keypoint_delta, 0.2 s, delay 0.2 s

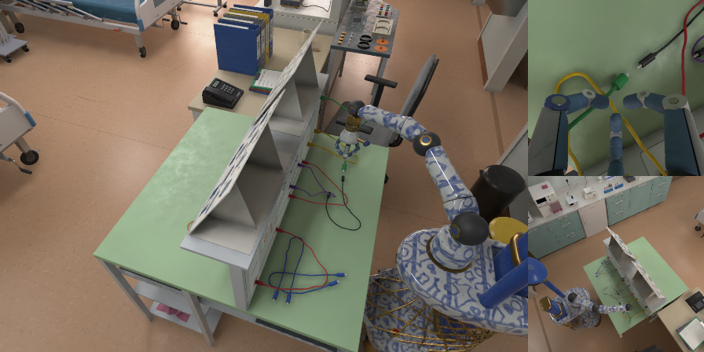R 384 1122 1105, -6 98 -20, -97 -10 -22, 23, tips 0 -19 132, 17 10 133, -17 10 132. Base. Camera 1185, 0 75 66, 100 0 0

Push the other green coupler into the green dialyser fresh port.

R501511495508501508501501500i500500500m500500500
